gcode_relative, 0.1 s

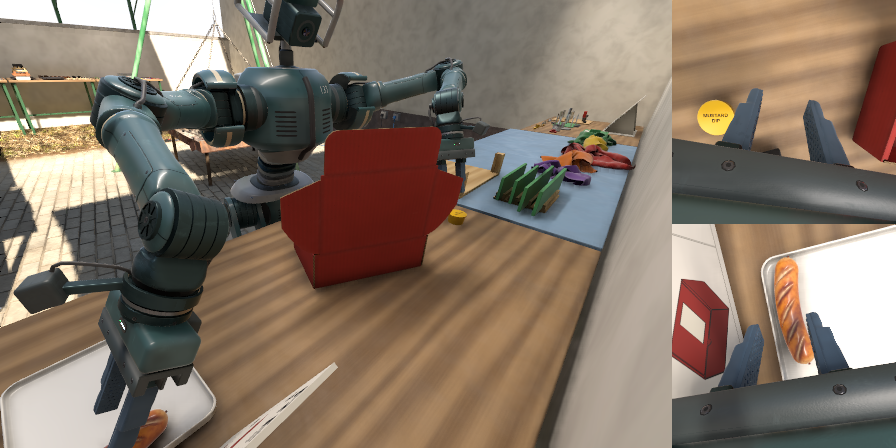R 602 -523 76, 7 -49 -87, -99 -16 1, 42. L 477 209 128, 35 -10 -93, -28 -96 0, 40. Base. Camera 874 -466 398, -70 55 -46, 60 80 3

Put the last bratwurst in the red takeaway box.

T1 G91 G1 X-1.6 Y-8.7 Z-8.3
